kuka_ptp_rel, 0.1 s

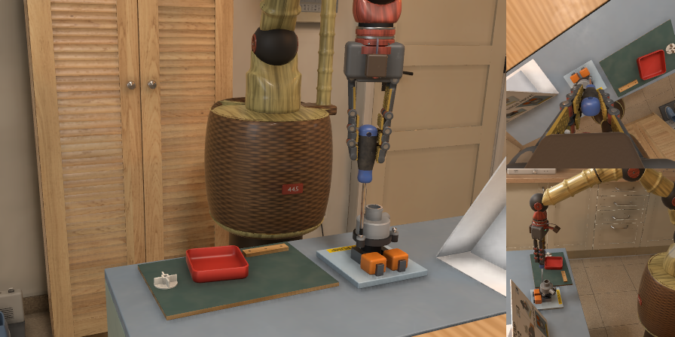R joints 7 27 23 71 1 60 16, 700 -78 238, -2 2 -100, -39 -92 -1, 30. Torso joints 257. Base. Camera 1520 -568 445, -91 32 -26, 32 95 2

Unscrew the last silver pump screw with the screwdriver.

PTP_REL {A1 -0.19, A2 0.09, A3 -0.04, A4 -0.10, A5 -0.38, A6 0.18, A7 -11.43}
GRIP(21.0)
